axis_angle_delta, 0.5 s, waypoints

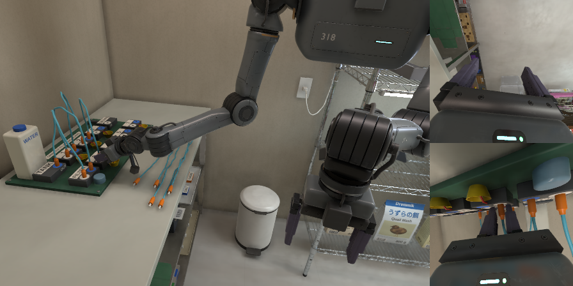R 248 -748 62, -7 -84 -54, 100 -5 -5, 21. L 535 -31 226, 0 0 -100, 0 100 0, 94. Base. Camera 905 -124 590, -84 -25 -48, -32 95 6

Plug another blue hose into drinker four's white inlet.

right position: -5.1 5.2 2.4; rotation: 0.62 0.63 0.47 15.3
left position: 0.0 0.0 0.0
base: 0.0 0.0 0.0
